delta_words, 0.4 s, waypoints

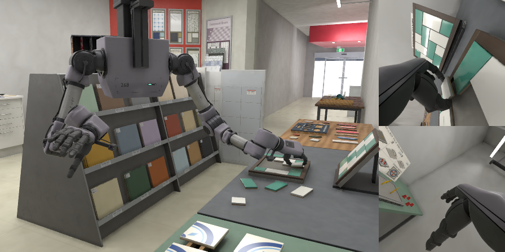R -312 242 772, -23 61 -76, 25 -72 -65, 96, tips 15 -12 123, 26 105 124, 5 106 125, -16 106 122, -40 102 103. L 497 415 1355, 41 74 53, -91 25 34, 29, tips 14 -15 124, 23 -73 125, 5 -45 62, -12 -43 55, -28 -40 51. Base. Camera 467, 0 18 98, 100 -1 0

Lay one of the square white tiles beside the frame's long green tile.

R right 0 L right 1 down 10 close 15t501493500i499508499m500501501r500500500l500500500 B500500500
